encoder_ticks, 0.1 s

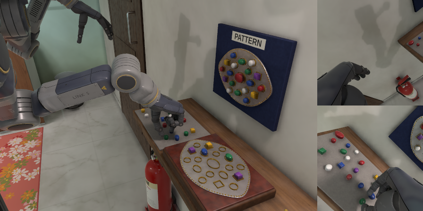R joints -86 48 89 114 -32 -74 -31, 449 -73 32, 0 0 -100, 99 17 0, 9, tips 15 30 125, 15 64 125, 7 43 74, -10 40 66, -22 39 60. L joints -89 -66 137 129 80 -107 21, 334 341 232, 0 0 -100, -100 0 0, 96, tips 15 12 123, 21 -106 124, 4 -106 125, -13 -107 122, -28 -104 102. Torso joints 568. Base. Camera 227 -611 424, 31 83 -47, 93 -37 -4
1071,2596,3058,3344,1684,1203,1691,9,15,30,125,15,64,125,7,43,74,-10,40,66,-22,39,60,1035,1293,3606,3518,2960,830,2286,96,15,12,123,21,-106,124,4,-106,125,-13,-107,122,-28,-104,102,568,0,0,2048

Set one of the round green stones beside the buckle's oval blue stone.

1052,2578,3083,3334,1703,1224,1699,9,15,30,125,15,64,125,7,43,74,-10,40,66,-21,39,59,1035,1293,3606,3518,2960,830,2286,96,15,12,123,21,-106,124,4,-106,125,-13,-107,122,-28,-104,102,568,0,0,2048
